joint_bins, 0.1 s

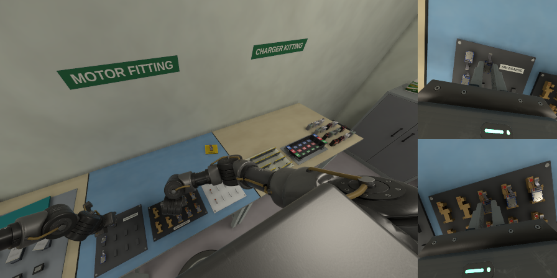R joints 47 3 -89 80 -65 -62 153, 449 2 23, 37 0 -93, -4 -100 -1, 18. L joints 72 39 -122 97 -35 -33 -41, 497 301 43, 31 0 -95, 0 -100 0, 18. Torso joints 904. Base. Camera 124 -35 797, 63 -31 -71, -44 -90 0

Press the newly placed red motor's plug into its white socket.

126 128 132 129 125 125 127 33 128 128 128 128 128 128 128 37 128 128 128 128
